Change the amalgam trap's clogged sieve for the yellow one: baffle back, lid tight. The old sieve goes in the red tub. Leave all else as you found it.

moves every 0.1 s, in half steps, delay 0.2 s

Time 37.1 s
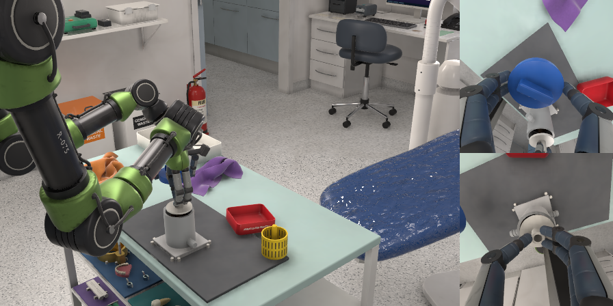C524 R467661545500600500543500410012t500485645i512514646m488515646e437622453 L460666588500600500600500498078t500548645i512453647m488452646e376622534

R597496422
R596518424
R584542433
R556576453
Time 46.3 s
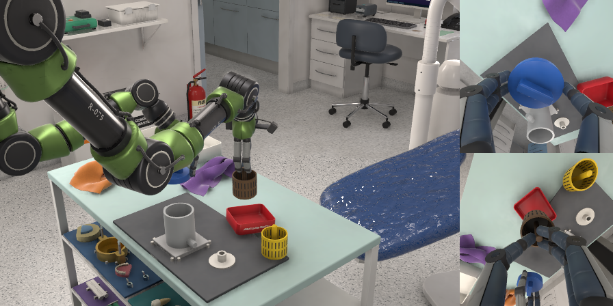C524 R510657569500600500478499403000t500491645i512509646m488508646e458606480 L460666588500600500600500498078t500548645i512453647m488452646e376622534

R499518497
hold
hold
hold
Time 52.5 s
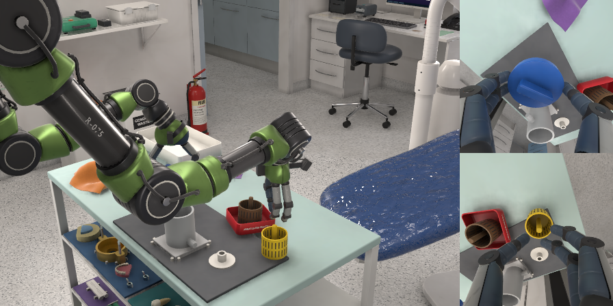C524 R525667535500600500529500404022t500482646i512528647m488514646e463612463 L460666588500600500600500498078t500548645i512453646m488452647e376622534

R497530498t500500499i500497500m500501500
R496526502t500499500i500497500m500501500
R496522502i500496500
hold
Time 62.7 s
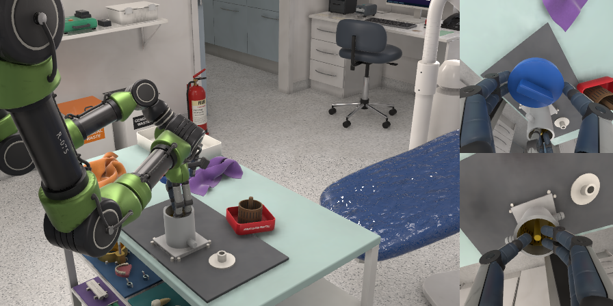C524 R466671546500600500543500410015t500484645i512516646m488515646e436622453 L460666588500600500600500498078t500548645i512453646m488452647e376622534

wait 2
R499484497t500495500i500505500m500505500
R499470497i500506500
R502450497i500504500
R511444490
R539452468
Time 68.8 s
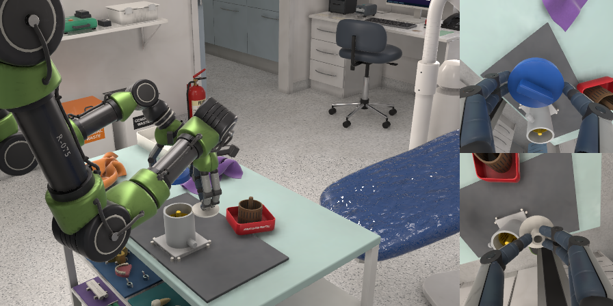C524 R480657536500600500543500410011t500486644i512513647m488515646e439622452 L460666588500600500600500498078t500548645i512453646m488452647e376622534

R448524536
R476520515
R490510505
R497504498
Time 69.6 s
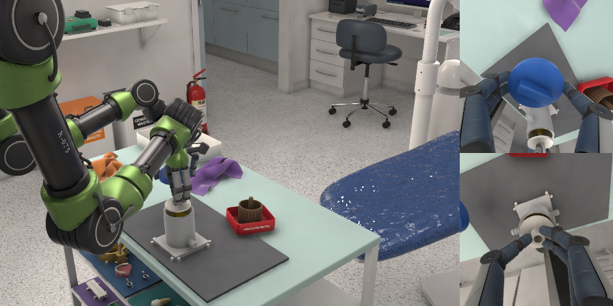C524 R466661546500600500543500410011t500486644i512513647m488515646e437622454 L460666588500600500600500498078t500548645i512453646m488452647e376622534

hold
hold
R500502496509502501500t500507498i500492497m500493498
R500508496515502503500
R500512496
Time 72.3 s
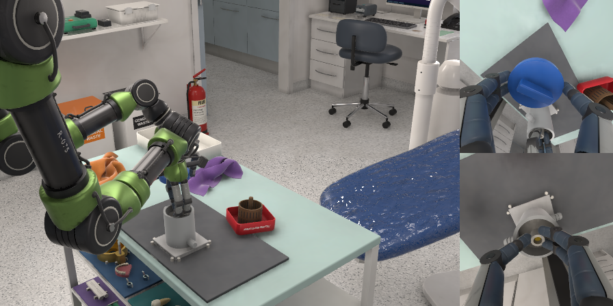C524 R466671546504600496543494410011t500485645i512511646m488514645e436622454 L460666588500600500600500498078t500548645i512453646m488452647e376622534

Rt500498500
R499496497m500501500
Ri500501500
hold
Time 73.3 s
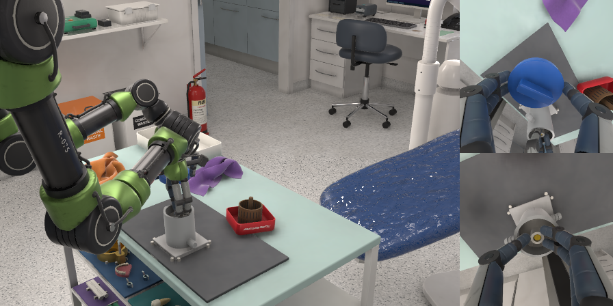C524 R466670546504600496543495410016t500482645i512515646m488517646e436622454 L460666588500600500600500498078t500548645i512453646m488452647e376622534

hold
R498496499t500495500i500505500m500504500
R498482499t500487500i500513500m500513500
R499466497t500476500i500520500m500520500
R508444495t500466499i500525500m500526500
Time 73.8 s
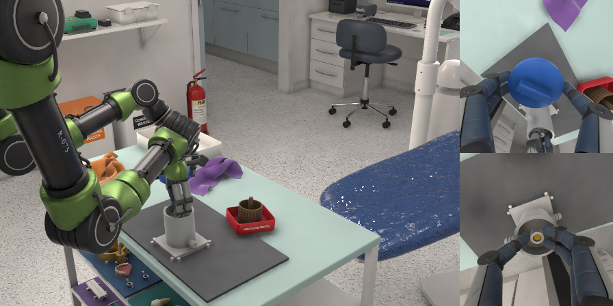C524 R466670546504600496543494410022t500480645i512520646m488519647e436622454 L460666588500600500600500498078t500548645i512453646m488452647e376622534

R523432491t500459497i500527500m500526500 L499498494
R556442479502504501500t500476499i500519500 L501494479
R592462464503506502500t500495500 L505486456
R617480454505506503500t500506502 L510478421
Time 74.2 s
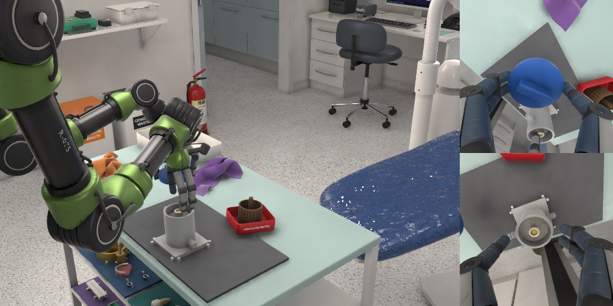C524 R469660546504600496543495410089t500442644i512548647m488548647e437622455 L460666588500600500600500498078t500548645i512453646m488452647e376622534

R627486451505506503500 L514472393
R626490448503506502500 L516474375
R621490452503506502500 L516480368
R599492461502506501500 L516492368
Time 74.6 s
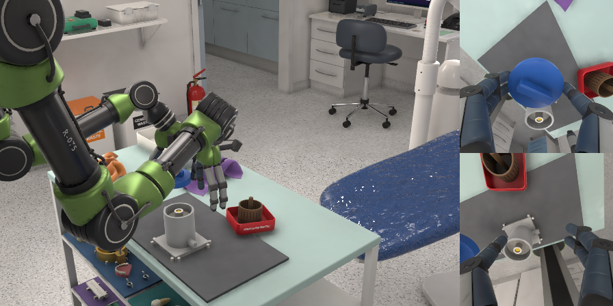C524 R489657539501600499539498408093t500444645i512554647m488554647e443620456 L462662574500600500600500498078t500548645i512453646m488452647e373623530

R571494472502504501500 L515502377
R539498484 L509516404
L505522437
L500520467
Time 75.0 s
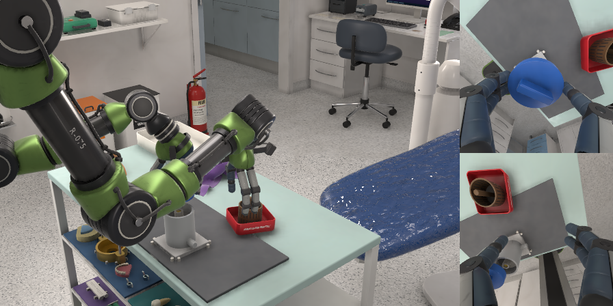C524 R506656532500600500537500407092t500444646i512554647m488554647e451618457 L466661552500600501600500498078t500548645i512453646m488452647e369624524

hold
hold
R498498499
hold
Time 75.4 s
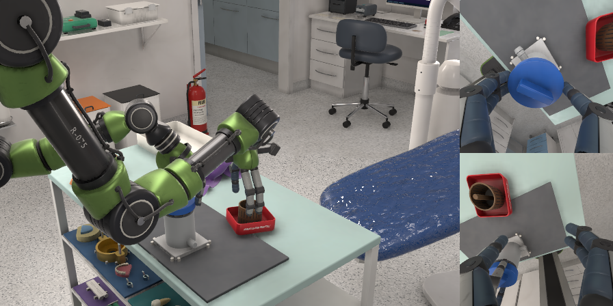C524 R507656532500600500536500407092t500444646i512554647m488554647e452618457 L466664546500600500600500498078t500548645i512453646m488452647e367624523

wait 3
R496498500
hold
hold
R498498499
hold
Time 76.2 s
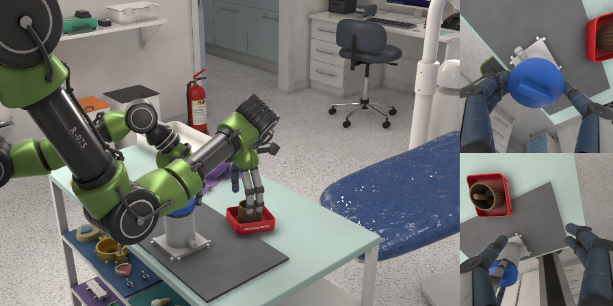C524 R507655532500600500536500407092t500444646i512554647m488554647e452618457 L467664546500600500600500498078t500548645i512453646m488452647e367624523

hold
L497504501499500494500
L494508501498500489500
L492512502499500487500
L493510500499500487500
L497508501
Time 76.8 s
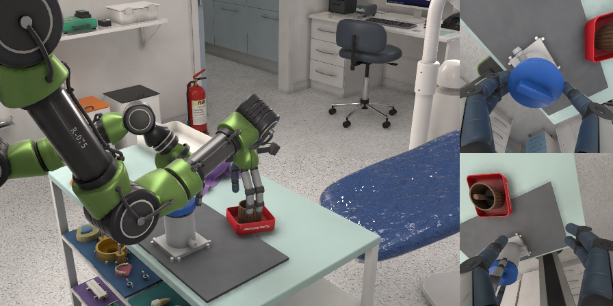C524 R507655532500600500536500407092t500444646i512554647m488554647e452618457 L466665546504600499600496498078t500548645i512453647m488452647e365625522

L501506498
L506504499
L506502499
L506502499501500503500
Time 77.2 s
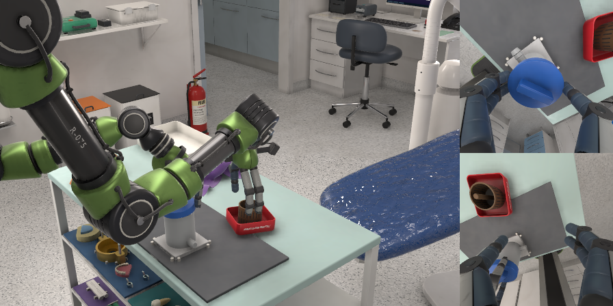C524 R507655532500600500536500407092t500444646i512554647m488554647e452618457 L466667546508600499600492498078t500548645i512453647m488452647e362625521

L504504498500500507500
L504506498501500510500
L503506499500500512500
L503506499500500512500
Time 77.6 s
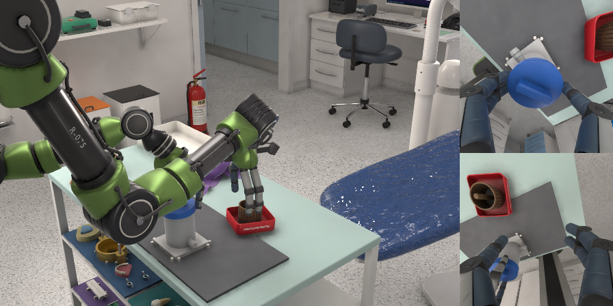C524 R507655532500600500536500407092t500444646i512554647m488554647e452618457 L467668546505600499600495498078t500547645i512452647m488451647e364625522

L501506498501500510500
hold
hold
L498502499
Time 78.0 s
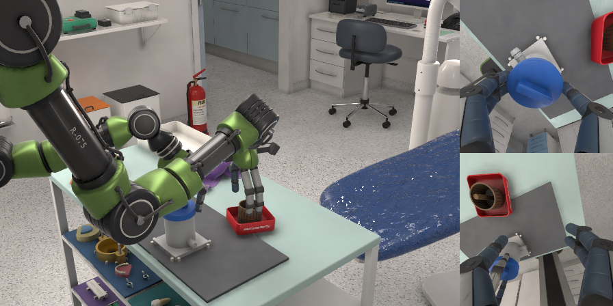C524 R507655532500600500536500407092t500444646i512554647m488554647e452618457 L467669546499600499600501498078t500547645i512452647m488451646e367624523

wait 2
L501502498500510500500
L501502498500524500500
L501502498499538502500
L499502497501550503500
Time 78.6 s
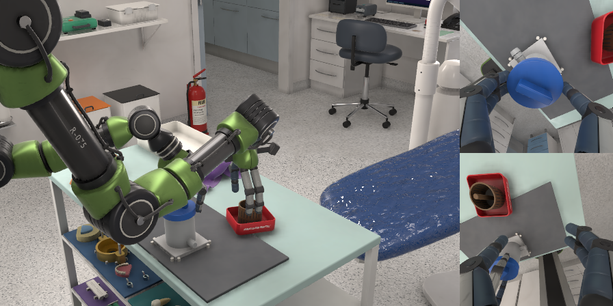C524 R507655532500600500536500407092t500444646i512554647m488554647e452618457 L467669546499600499600501497078t500547645i512452647m488451646e368624523

L499502497502564501500
L499502497500580500500
L499502497500590500500
L498502499499594502500
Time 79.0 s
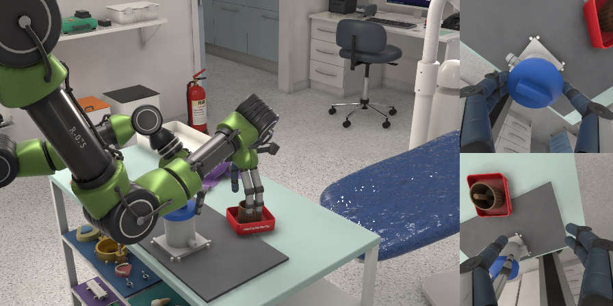C524 R507655532500600500536500407092t500444646i512554647m488554647e452618457 L467669546498600500595502470078t500547645i512452647m488451646e370624524

L499502497499594502500
L498502499499590502500
L498502499500574500500
L498502499500554500500
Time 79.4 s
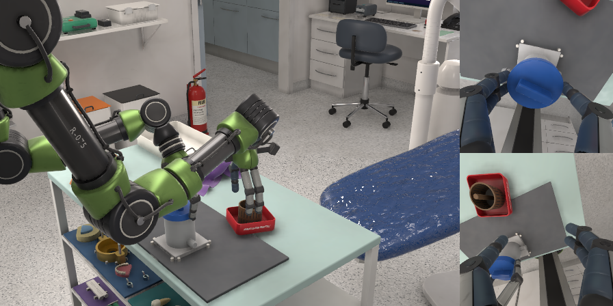C524 R507655532500600500536500407092t500444646i512554647m488554647e452618457 L467669546498600501566502425078t500547645i512452647m488451646e376623527

L500502500502530501500
hold
hold
hold
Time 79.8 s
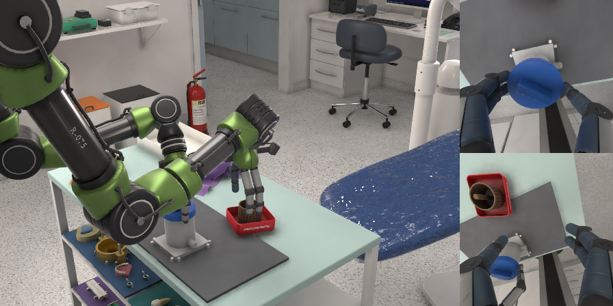C524 R507655532500600500536500407092t500444646i512554647m488554647e452618457 L467669546499600501535501406078t500547645i512452647m488451646e381622529

Lt500488500i500512499m500512499
Lt500496500i500504500m500504500
Lt500501500i500499500m500499500
Lt500502500i500498500m500498500
Lt500503500i500496500m500496500
Lt500503500i500495500m500496500
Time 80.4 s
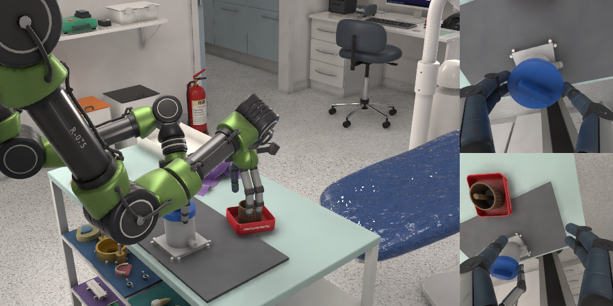C524 R507655532500600500536500407092t500444646i512554647m488554647e452618457 L467669546499600501534502406082t500550645i512451647m488450646e382621529

L497498498500502500500t500508500i500493500m500494500
L497498498t500506500i500495500m500496500
hold
hold
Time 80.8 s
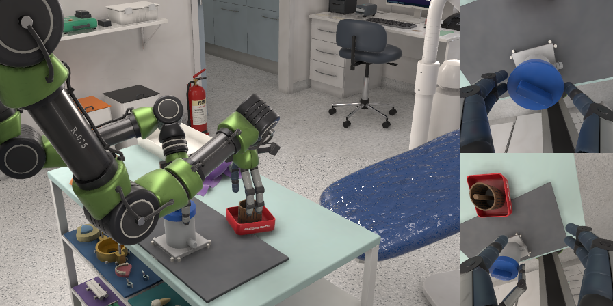C524 R507655532500600500536500407092t500444646i512554647m488554647e452618457 L467669546499600502533502406092t500555645i512446647m488445646e382621529

hold
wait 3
L498496499
L496486500498500499500
L496474502498500496500
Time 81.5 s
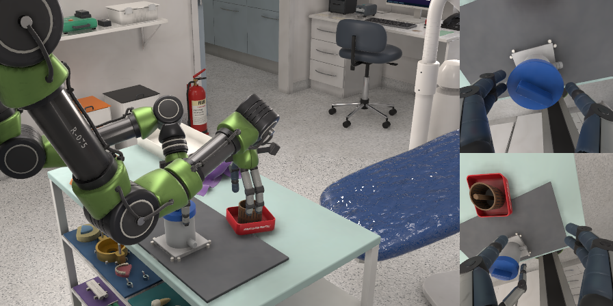C524 R507655532500600500536500407092t500444646i512554647m488554647e452618457 L467669546498600501533502406096t500557645i512444647m488444646e382621530

L506470513
L514472526
L516482539
L507490545
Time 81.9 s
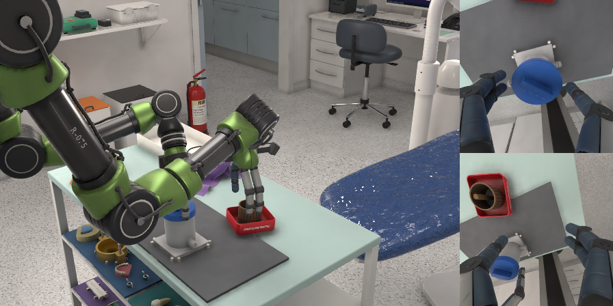C524 R507655532500600500536500407092t500444646i512554647m488554647e452618457 L468665547500600500533500406096t500557645i512444647m488444646e382621530

L492498538
L480500528500498500500
L463502505500488500500
L451500488500476500500
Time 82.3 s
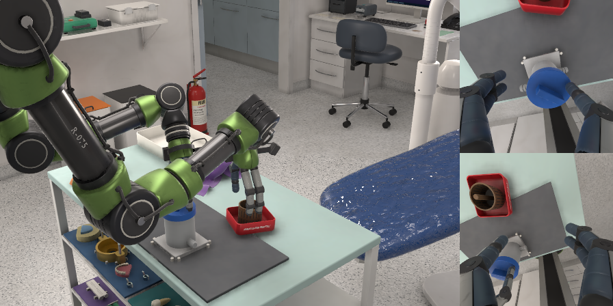C524 R507655532500600500536500407092t500444646i512554647m488554647e452618457 L469664554500600500533500406096t500557645i512444647m488444646e385620533

L440500483500468500500
L438500489500466500500
L441502503500466500500
L448502514500466500500
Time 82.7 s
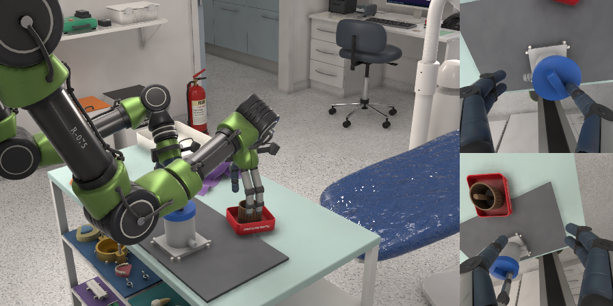C524 R507655532500600500536500407092t500444646i512554647m488554647e452618457 L460664553500600500546500411096t500558645i512444647m488444646e378622530

L459502526500466500500
L472500532500466500500t500497501
L491500532502464501500t500496501
L506500528502464501500t500495501
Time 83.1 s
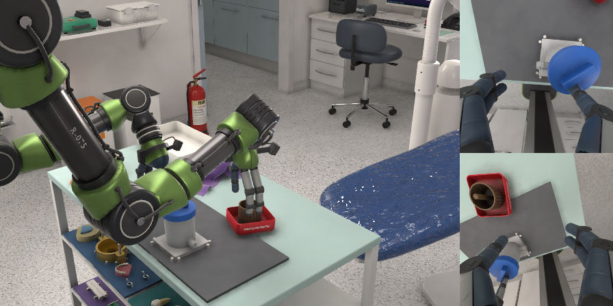C524 R507655532500600500536500407092t500444646i512554647m488554647e452618457 L452665555500600500563500423099t500560645i512444647m488444646e368624526

L521500518501464498500t500496501
L530500505501464498500
L535500487501464498500
L531500470500466500500t500502500
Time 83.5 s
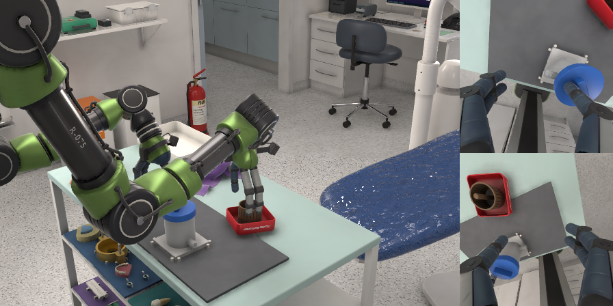C524 R507655532500600500536500407092t500444646i512554647m488554647e452618457 L454665560500600500580500440092t500554646i512444647m488444646e367624526

L524500456500466500500t500504499
L514500445500466500500
L501500439501466498500t500505499
L488498438501466498500t500505499
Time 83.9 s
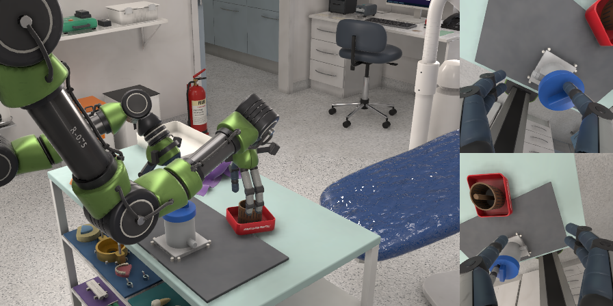C524 R507655532500600500536500407092t500444646i512554647m488554647e452618457 L459665555500600500590500456093t500554646i512444647m488444646e367624525

L473500442500466500500
L461500449500466500500t500503499
L454500464500466500500t500501500
L452500479500466500500t500499500
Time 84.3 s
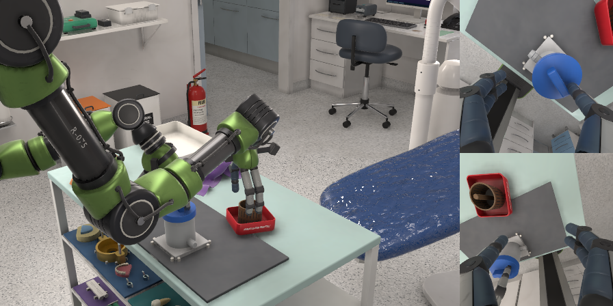C524 R507655532500600500536500407092t500444646i512554647m488554647e452618457 L457665545500600500597500477098t500559645i512444647m488444646e361625521

L459500490500472500500t500497501
L467500496500480500500t500496501
L470500491500488500500t500495501
L474498481t500494501
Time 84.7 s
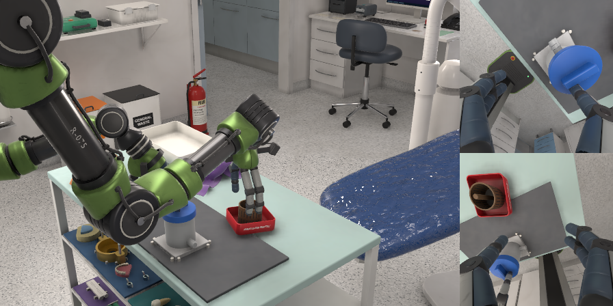C524 R507655532500600500536500407092t500444646i512554647m488554647e452618457 L450665541500600500600500496101t500562645i512444647m488444646e351624518

L502498463t500494501
L540498452
L579498470t500499500
L596498502t500502500
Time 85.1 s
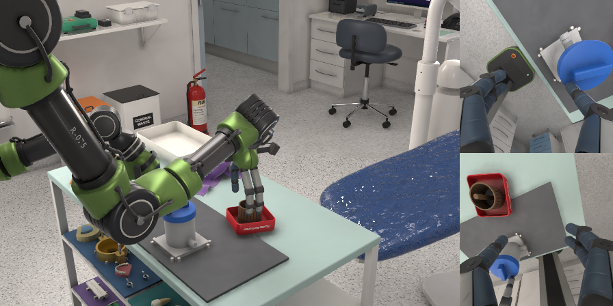C524 R507655532500600500536500407092t500444646i512554647m488554647e452618457 L448665537500600500600500499095t500556646i512444647m488444646e347624517

L590498546
L570500573
L538508563
L513518535
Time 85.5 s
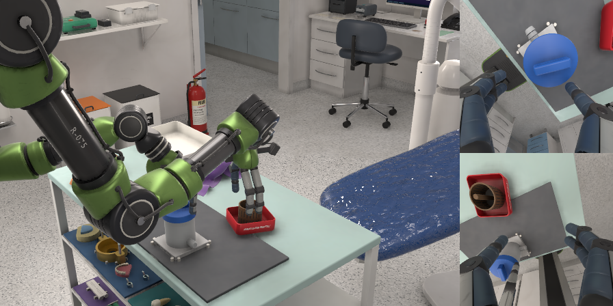C524 R507655532500600500536500407092t500444646i512554647m488554647e452618457 L463665539499600500600501499096t500557646i512444647m488444646e361625521

L501524510
L497522501
hold
hold
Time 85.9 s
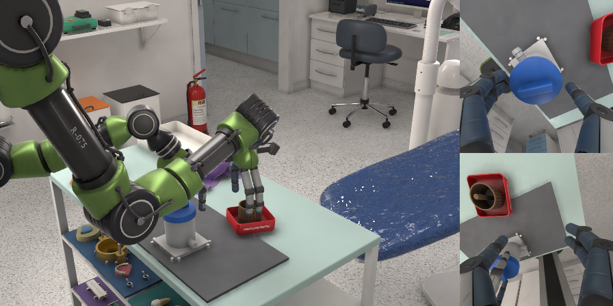C524 R507655532500600500536500407092t500444646i512554647m488554647e452618457 L467669546499600500600501499096t500557646i512444647m488444646e367624523

hold
L498500499
L498500499
hold
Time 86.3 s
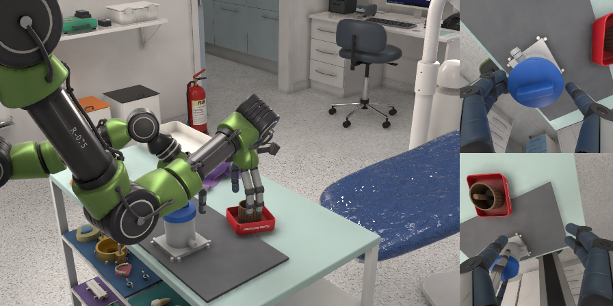C524 R507655532500600500536500407092t500444646i512554647m488554647e452618457 L467670546500600500600500499096t500557646i512444647m488444646e366624522

hold
Lt500496500i500505500m500505500
L497498498501502498500
Li500505500m500506500
Lt500496500i500505500m500506500
Lt500496500i500505500m500506500
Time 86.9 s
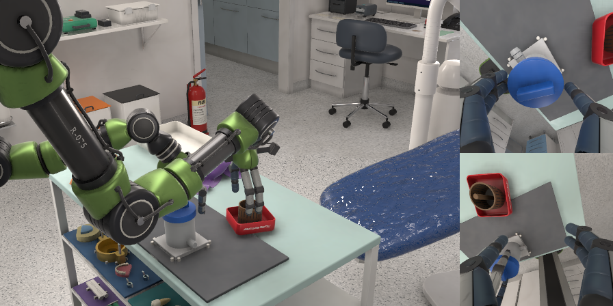C524 R507655532500600500536500407092t500444646i512554647m488554647e452618457 L467670546500600500600500499089t500554646i512448647m488448646e366624522

Lt500496500i500505500m500506500
Lt500496500i500501500m500501500
L498498499500502500500t500494500i500505500m500505500
L500498500500514500500t500479498i500516499m500516499
L498500499500530500500t500466494i500527497m500527497
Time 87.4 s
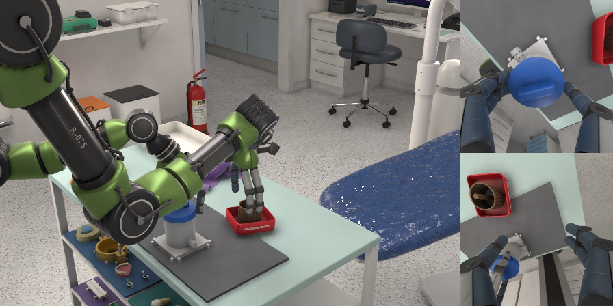C524 R507655532500600500536500407092t500444646i512554647m488554647e452618457 L466670546500600501600500498082t500551646i512452647m488452646e366624522

L498500499500552500500t500463492i500530496m500530496
L498500499500570500500t500462492i500533495m500533495
L497498501500578500500
L497498501498578499500
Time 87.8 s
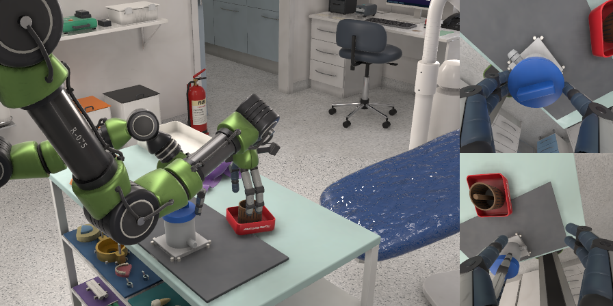C524 R507655532500600500536500407092t500444646i512554647m488554647e452618457 L466670546500600501599500483077t500548645i512453646m488453646e367624523

L497498501498564499500
L497498501498550499500
L498498499500536500500
L498498499500530500500
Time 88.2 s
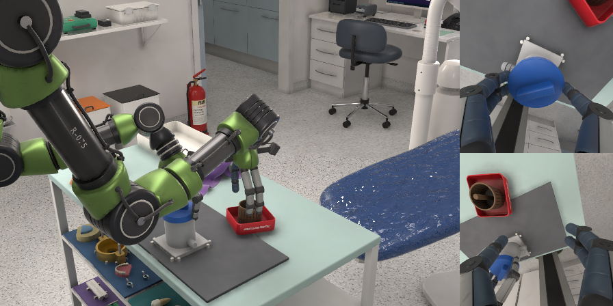C524 R507655532500600500536500407092t500444646i512554647m488554647e452618457 L466670546500600500581500442077t500548645i512453646m488454646e371624525

L497498501500528500500
L497498501498528499500
L497498501498526499500
L498498499498524499500
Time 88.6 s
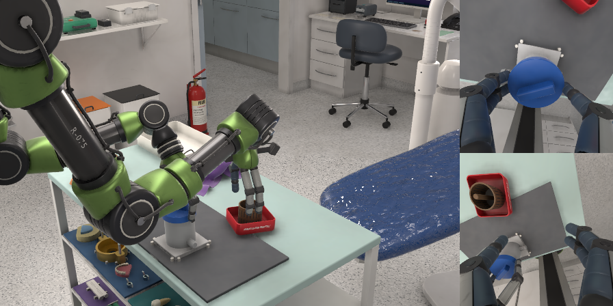C524 R507655532500600500536500407092t500444646i512554647m488554647e452618457 L466670546500600500567500426077t500548645i512453647m488454646e375623527

L500498500500518500500
hold
hold
hold
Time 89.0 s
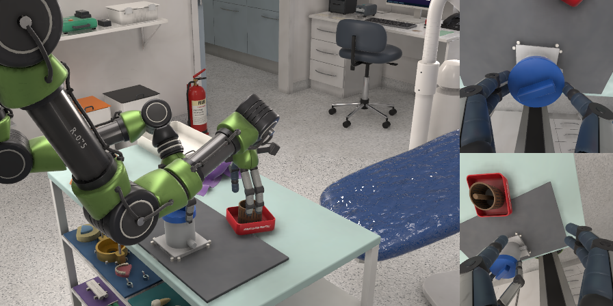C524 R507655532500600500536500407092t500444646i512554647m488554647e452618457 L466670545500600500560500420077t500548645i512453647m488454646e376623527

Lt500480498i500517499m500516499
L501498503501506498500t500501500i500500501m500501500
L501498503501504498500t500501500i500499500m500499500
Lt500502500i500497500m500497500
L498498499498502499500t500502500i500496500m500497500
L498496499t500507500i500492500m500492500
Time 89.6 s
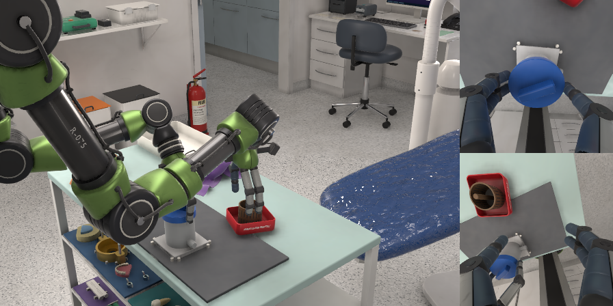C524 R507655532500600500536500407092t500444646i512554647m488554647e452618457 L466670546500600500560500420081t500551645i512452647m488452646e376623527

L497482498500500500500t500516500i500485500m500484500
L497466498t500513500i500488500m500486500
L497448498m500492500
L499434502500498500500t500502500
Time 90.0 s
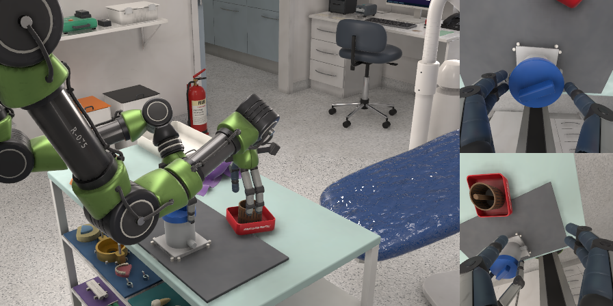C524 R507655532500600500536500407092t500444646i512554647m488554647e452618457 L466669546500600500560500420097t500558645i512444647m488444647e376623527

L497422519500488500500
L493418541500474500500
L487436575500452500500
L485460602500436500500
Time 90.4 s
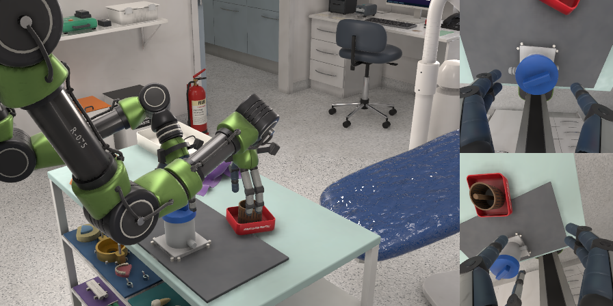C524 R507655532500600500536500407092t500444646i512554647m488554647e452618457 L466659547501600500561500421112t500566645i512437647m488436647e377623528

L481478619500426500500
L482486624500422500500
L481488623500422500500
L482490617502426501500
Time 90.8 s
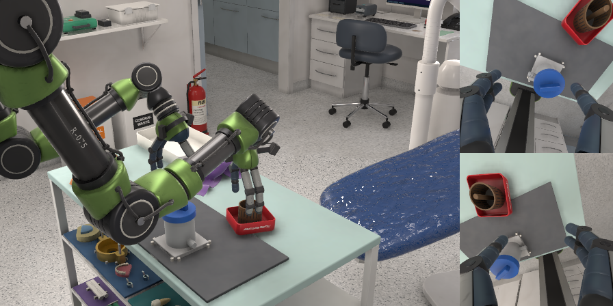C524 R507655532500600500536500407092t500444646i512554647m488554647e452618457 L464650562500600500584499446112t500566645i512437647m488436647e378622531

L486492596502440501500
L490494567503456499500
L493496536503474499500
hold
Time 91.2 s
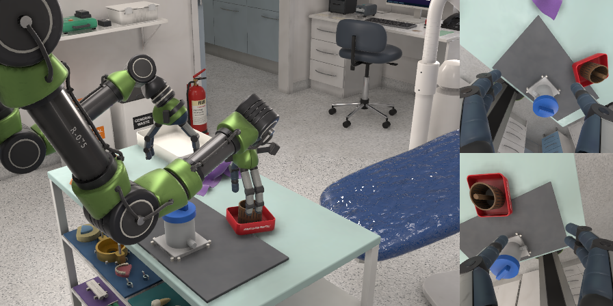C524 R507655532500600500536500407092t500444646i512554647m488554647e452618457 L461648583500600499599500487112t500566645i512437647m488436647e379621536

hold
L498498499
hold
hold
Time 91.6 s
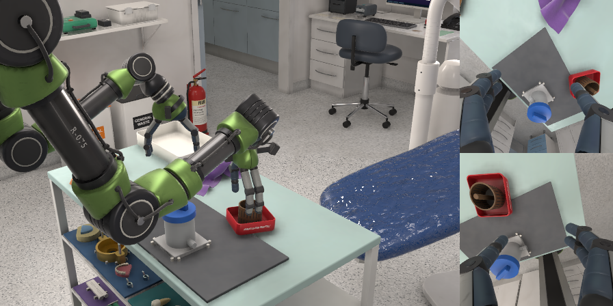C524 R507655532500600500536500407092t500444646i512554647m488554647e452618457 L460648588500600500600500499112t500566645i512437647m488436647e379621536

hold
hold
hold
hold
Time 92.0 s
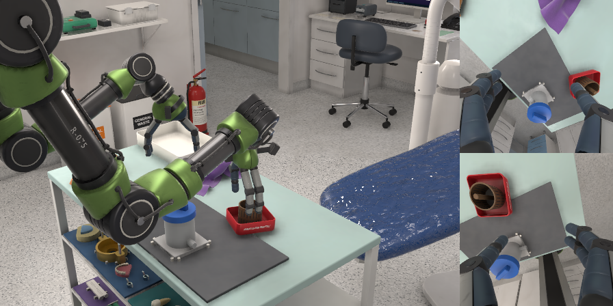C524 R507655532500600500536500407092t500444646i512554647m488554647e452618457 L460648588500600500600500499112t500566645i512437647m488436647e379621536

hold
hold
